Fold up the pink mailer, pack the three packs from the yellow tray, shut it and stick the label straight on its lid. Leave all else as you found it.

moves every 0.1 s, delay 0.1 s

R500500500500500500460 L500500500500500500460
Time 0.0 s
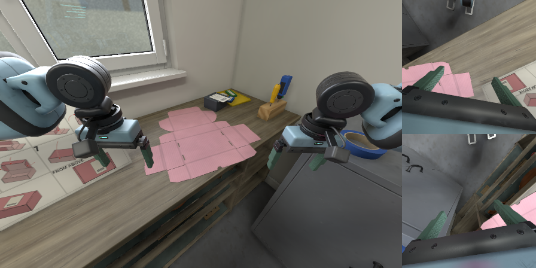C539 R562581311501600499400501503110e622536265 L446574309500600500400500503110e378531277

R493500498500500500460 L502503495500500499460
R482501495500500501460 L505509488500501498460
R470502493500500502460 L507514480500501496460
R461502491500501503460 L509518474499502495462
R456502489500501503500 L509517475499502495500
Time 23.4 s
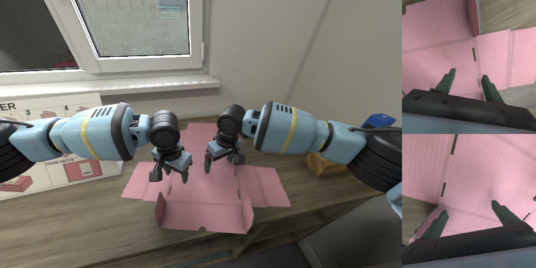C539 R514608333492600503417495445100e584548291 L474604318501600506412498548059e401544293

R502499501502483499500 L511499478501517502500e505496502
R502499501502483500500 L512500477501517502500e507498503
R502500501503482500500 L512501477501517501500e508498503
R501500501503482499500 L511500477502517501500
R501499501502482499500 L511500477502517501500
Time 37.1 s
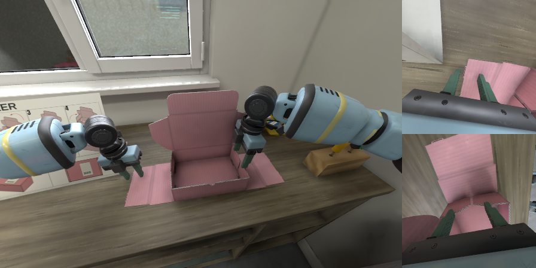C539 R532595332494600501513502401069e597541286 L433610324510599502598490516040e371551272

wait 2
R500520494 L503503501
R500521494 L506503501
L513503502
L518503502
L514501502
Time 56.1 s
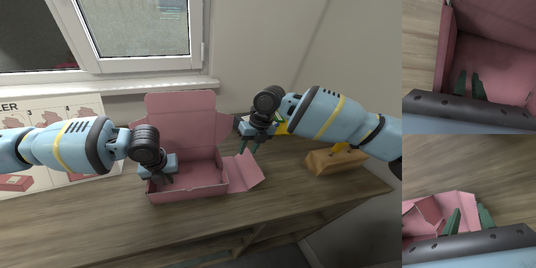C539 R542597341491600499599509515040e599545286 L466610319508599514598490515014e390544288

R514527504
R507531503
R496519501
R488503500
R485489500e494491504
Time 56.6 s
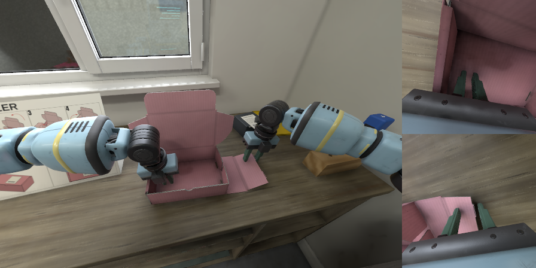C539 R547609342490599498598510514040e601551284 L466610319508599514598490515014e390544288

R484482499
R480480498
R478483498
R485491499
hold
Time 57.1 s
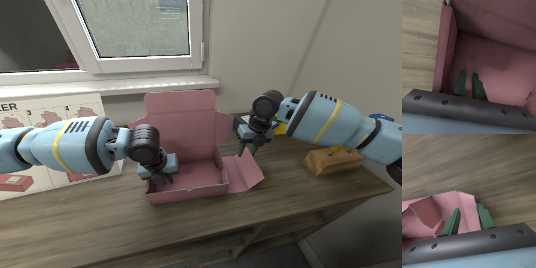C539 R539600341490600499598510514040e597546286 L466610319508599514598490515014e390544288

R498501501
hold
R497501501500500500490
R489500500502500500500
R482501499506500500487
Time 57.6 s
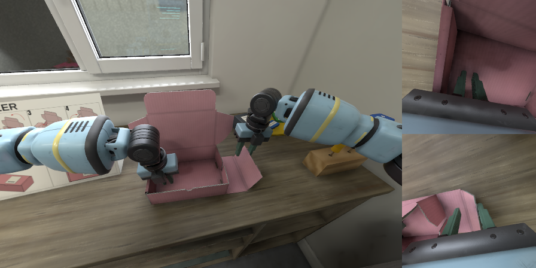C539 R537598340490600500599510514032e597546287 L466610319508599514598490515014e390544288

R484504499512501499500
R492507500516502498495
R497508501518501499500e515499492
R500508502518501500494
R501507502518501501500
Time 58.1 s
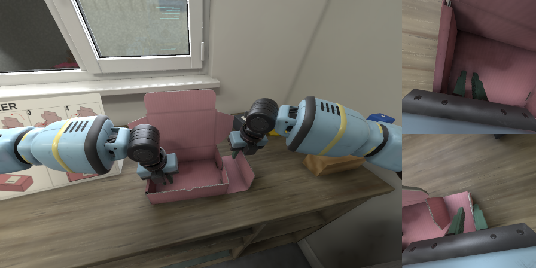C539 R532600339492596526599504515016e600545285 L466610319508599514598490515014e390544288

R501506502518501501494
R502505502518500500500
R502502502516500500490
R500496502510500500500
R496490501504499499500
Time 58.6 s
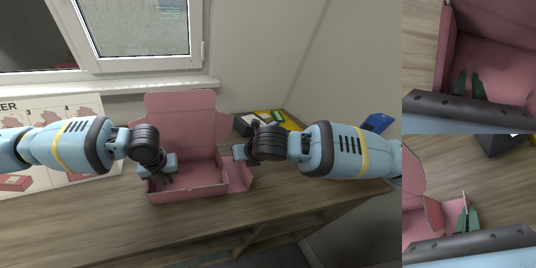C539 R534602340493583555599499514003e608548280 L466610319508599514598490515014e389544288

R493483501503499496500
R489481500503500493500
R483480499503499490500
R477480498504499488510
R471481497504499487506
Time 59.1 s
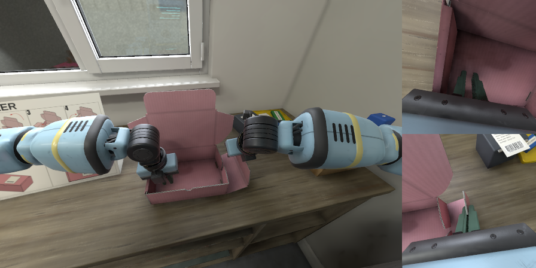C539 R529592339505582557598484514005e601543284 L466610319508599514598490515014e389544288

R470484497503500486500
R466489497502500486500e450482516
R463496496502499487533e448488514
R467503497500499497500 Le499507500
R475506499498500507500
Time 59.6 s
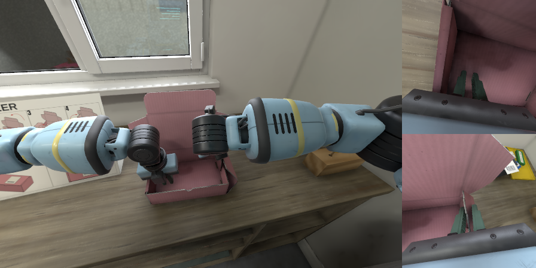C539 R512585336524575562590459513022e577533293 L466609319508599514598490515014e390543288

R479493501498500513500
R478489500497500515500
R475493502497500516500
R474507502498500514500
R477519503498500511500
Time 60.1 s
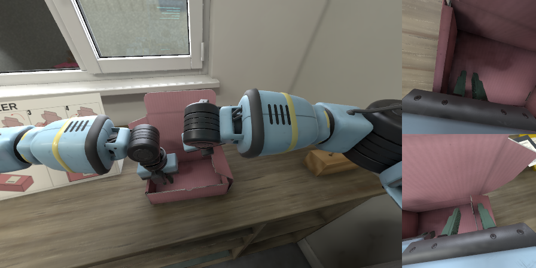C539 R500583336505581559598483514040e573536294 L466610319508599514598490515014e390543288

R482527503498499507484
R493529504499499501500
R504529506499500496478
R512527506499501493500
R517525505499500491500
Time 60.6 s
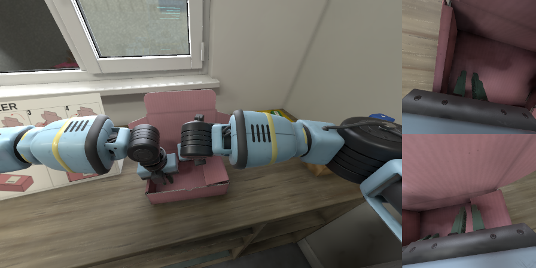C539 R495596337502582557598488514014e570545295 L466610319508599514598490515014e390543288

R519523505499500490500
R519521505499501491500
R522519506500501491500
R521514506502500493500
R519510506504500495500
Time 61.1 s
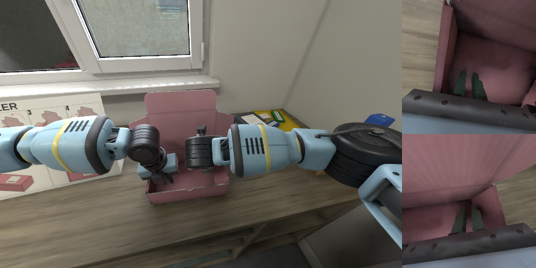C539 R504606338514581557595472515013e571548295 L466610319508599514598490515014e390543288

R518508506505500498500
hold
hold
R511505505500502498500
hold
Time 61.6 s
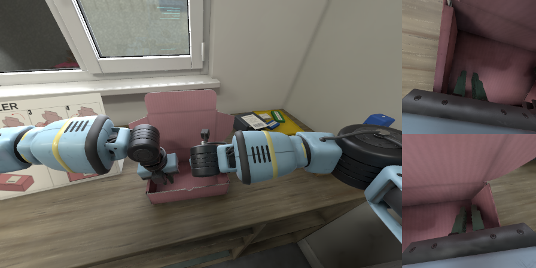C539 R507607338514577562594471515013e574548295 L466610319509599514598489515014e390543288

hold
hold
hold
hold
hold
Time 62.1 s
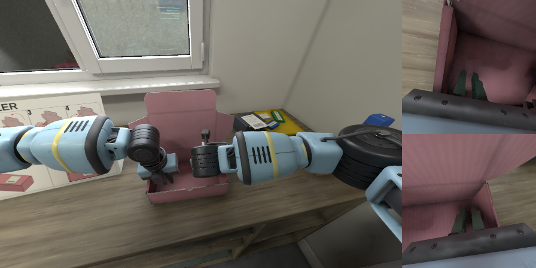C539 R507607338514577562594470515013e574548294 L466610319508599514598489515014e390543288

hold
hold
hold
hold
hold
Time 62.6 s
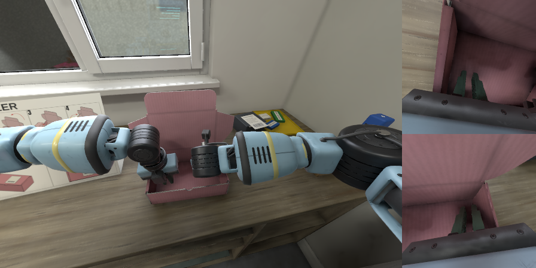C539 R508607338515577562594470515013e574548294 L466610319508599514598490515014e390543288

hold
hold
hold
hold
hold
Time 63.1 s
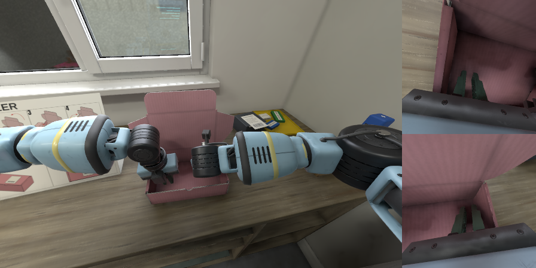C539 R508607338515577562594470515013e574548294 L466610319508599514598490515014e390543288

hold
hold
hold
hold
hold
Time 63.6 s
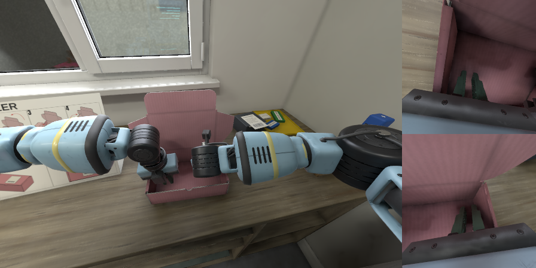C539 R508607338515577562594470515014e574548294 L466610319508599514598490515014e390543288

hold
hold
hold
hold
R503502503506499500500
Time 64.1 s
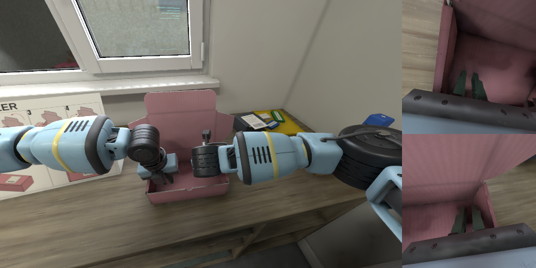C539 R508607338515577562594470515014e574548294 L466610319508599514598490515014e390543288

R503503502511498501500
R504507502510499501500
R504512501508499501500
R504516500
R504518500504500502500
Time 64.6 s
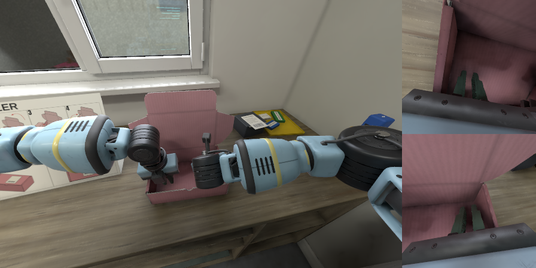C539 R508607339513569571594468515014e575549294 L466610319508599514598489515014e390543288

R504518500
R505518500
hold
R504515500
R502504500503501503500
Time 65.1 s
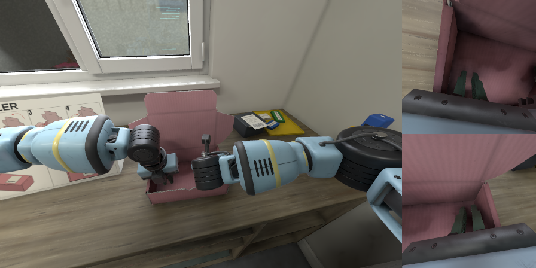C539 R508608339513569571593467515014e575549294 L466610319508599514598489515014e390543288

R500493499502502504500
R496488496499503506500
R491488494496503508500
R489492492493502508500
R490495493492502507500
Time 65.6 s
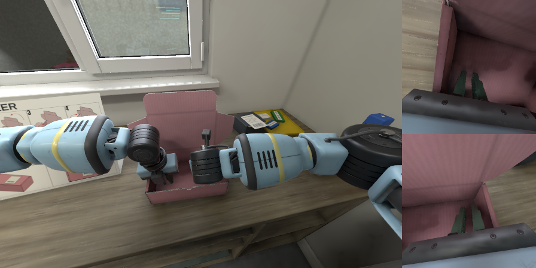C539 R505603336510575566596475513014e575548294 L466610319508599514598490515014e390543288

R493497496494501504500
hold
hold
R500502502500500501500
hold
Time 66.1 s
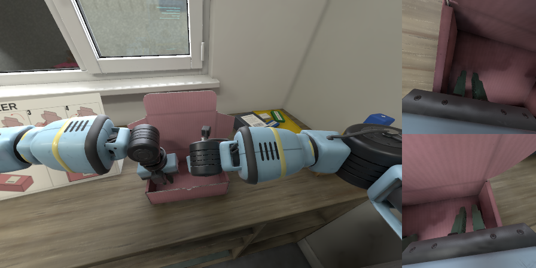C539 R503602334507579561597481514014e575548294 L466610319508599514598490515014e390543288

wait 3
R500502503
hold
R499502503
Re499497500
R500502502
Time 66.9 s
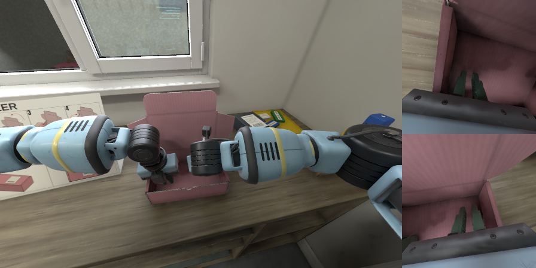C539 R503602334507579561597481514014e575548294 L466610319508599514598490515014e390543288

hold
R499496500498500501526 L499511500
R497484497494500502500 L499493500
R499470493491501504540 L500473498
R504460489488503506535 L502457494
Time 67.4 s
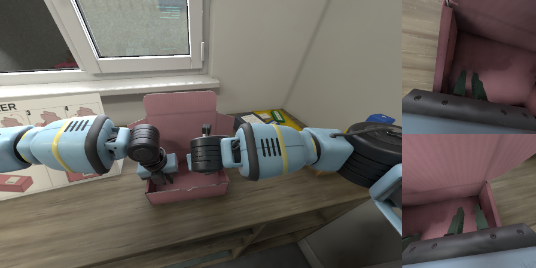C539 R503599333506582557598483514031e575546293 L466609318508599513598490515014e390543287

R516462489487506507500 L503453490
R534475494488509506500 L503454490
R548488499491511505500 L502464493499491499522
R553495501493511504500e542499483 L501482497497469496500e501487497
R553498505494512503500e538499483 L500496499496453493500e500492500
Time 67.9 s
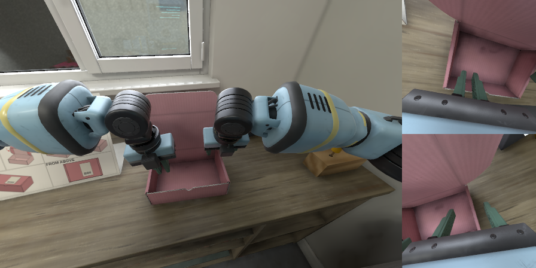C539 R516583329502592539600497503066e589540289 L467586314508599514597489521017e389533286

R551498512494513502500e531500484 L500501500495448493500e499497500
R547499521495515502500e521502488 L500501500495447493500
R542500531496517501500e510501494 L500501500495446493500
R537499537496518501500e500500500 L500501500495446493500
R534498539496518501500e493498504 L500501501495446492500
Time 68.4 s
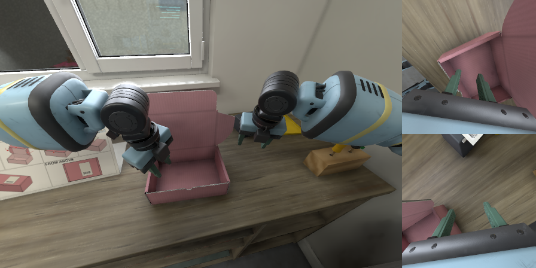C539 R542582338506596529597501477066e603539282 L467584314508599514537484591036e389529285

R529499536497516501500e490499506 L500500500496457494500
R522500528498512500500e489497506 L500500500498478497500
R513501517499508500500
R505499508
hold
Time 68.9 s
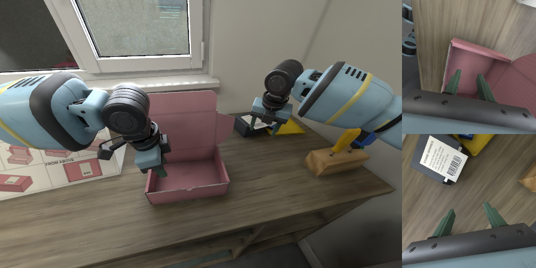C539 R556581354511597521588500452066e599539284 L467585314509599514477488597036e389529285

L500500500500500500500
hold
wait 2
R500499499
R500499498
hold
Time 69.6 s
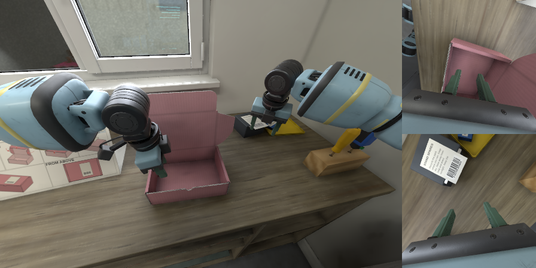C539 R557581355511597521588500452066e599539285 L467585314508599514477488597036e389529285

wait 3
R502500499 L501500500 B500500501
R504500498 L503500500 B500500503
R505500497500501500500 L504500500500501500500 B501500505
R507500496500502500500 L505501500500502500500 B501500507
R509501496500502500500 L506501501500502500500 B501499508
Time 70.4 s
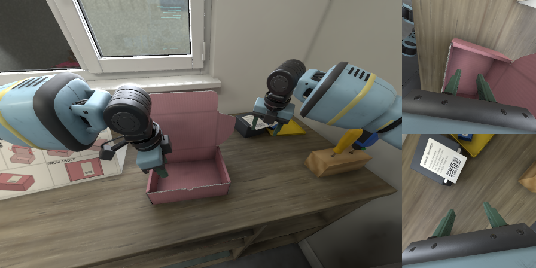C539 R558581354511597521588500452066e600539284 L468585314509599514478488597036e390529286

R511501494500502500500 L508500501500502500500 B501499510
R513500493500502500500 L510500500500502500500 B502499512
R514500492500503499500 L510500500500503500500 B502499513
R514500491500503499500 L511500500500503500500 B502499514
R517500490500503500500 L512500500500503500500 B502499516
